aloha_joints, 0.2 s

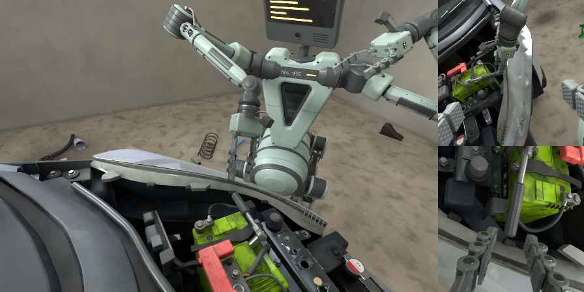R joints -52 147 54 117 -107 53 51, 601 -86 836, 60 9 -80, 52 -79 31, 37. L joints 63 61 6 143 -67 88 17, 336 138 1065, 53 -68 -50, -84 -50 -20, 116. Torso joints 228. Camera 1081 26 1265, -77 -28 -57, -35 94 1
[1.098, 1.071, 0.101, 2.501, -1.163, 1.537, 0.297, 1.00, -0.910, 2.561, 0.940, 2.046, -1.874, 0.931, 0.898, 0.32, 0.228]

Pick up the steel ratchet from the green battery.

[1.103, 1.072, 0.097, 2.499, -1.162, 1.538, 0.297, 1.00, -0.994, 2.561, 0.978, 2.007, -1.929, 0.955, 0.889, 0.32, 0.227]
